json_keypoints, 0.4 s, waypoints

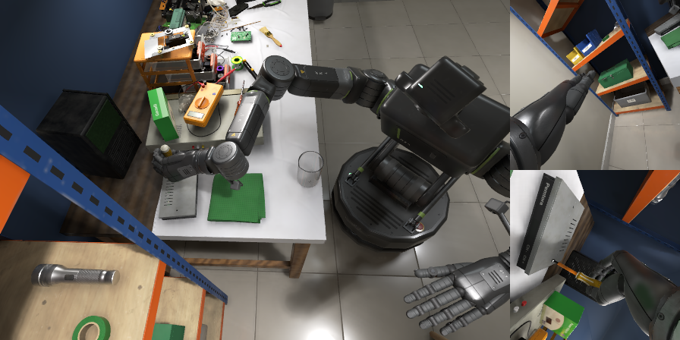R 765 -439 885, -8 -95 -32, 99 -5 -11, 14, tips 16 31 124, 20 59 125, 4 60 124, -12 58 121, -27 58 110. L 558 227 879, 39 -14 -91, -85 31 -42, 30, tips 56 -104 75, 27 -144 97, 5 -154 101, -18 -145 98, -39 -121 88. Camera 847 72 1530, -30 -42 -86, -74 67 -7
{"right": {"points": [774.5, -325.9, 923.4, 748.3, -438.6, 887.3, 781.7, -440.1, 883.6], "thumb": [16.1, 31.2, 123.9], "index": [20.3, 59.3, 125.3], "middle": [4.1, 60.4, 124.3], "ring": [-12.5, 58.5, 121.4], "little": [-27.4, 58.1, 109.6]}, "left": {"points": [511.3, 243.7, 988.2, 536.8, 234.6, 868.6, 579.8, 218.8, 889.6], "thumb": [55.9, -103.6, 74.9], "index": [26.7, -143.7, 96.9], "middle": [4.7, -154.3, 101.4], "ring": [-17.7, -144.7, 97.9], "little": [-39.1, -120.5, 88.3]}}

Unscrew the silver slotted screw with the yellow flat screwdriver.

{"right": {"points": [814.5, -335.1, 922.8, 758.6, -435.4, 886.5, 777.1, -442.9, 884.4], "thumb": [21.8, 73.4, 100.9], "index": [19.4, 31.3, 110.9], "middle": [3.7, 49.9, 119.2], "ring": [-11.9, 53.6, 119.4], "little": [-27.3, 58.0, 109.6]}, "left": {"points": [511.0, 244.1, 988.1, 536.4, 234.9, 868.5, 579.3, 218.7, 889.5], "thumb": [55.5, -103.5, 74.2], "index": [26.9, -143.6, 96.7], "middle": [4.7, -155.4, 100.5], "ring": [-17.5, -144.6, 97.6], "little": [-39.6, -122.8, 85.2]}}
